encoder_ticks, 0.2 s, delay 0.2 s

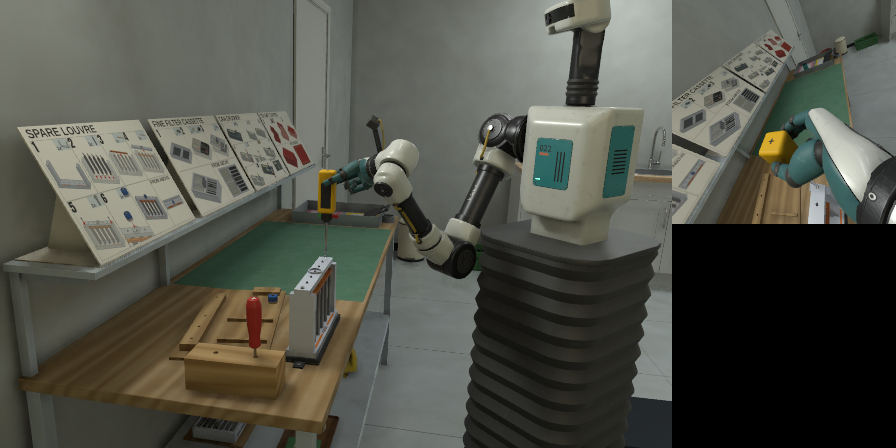R joints 22 1 118 -71 -104 118, 391 -410 378, 64 -64 -42, -72 -69 -5, 35, tips 14 23 123, 24 73 126, 6 74 126, -10 41 59, -19 35 60. Torso joints 446. Base. Camera 1118 667 580, -56 -80 -23, -82 57 2
2301,2063,3388,1240,868,3393,35,14,23,123,24,73,126,6,74,126,-10,41,59,-19,35,60,446,0,0,2048

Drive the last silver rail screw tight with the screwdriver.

2296,2058,3386,1236,872,3398,20,19,60,109,22,51,119,5,52,118,-10,41,58,-18,35,60,446,0,0,2048
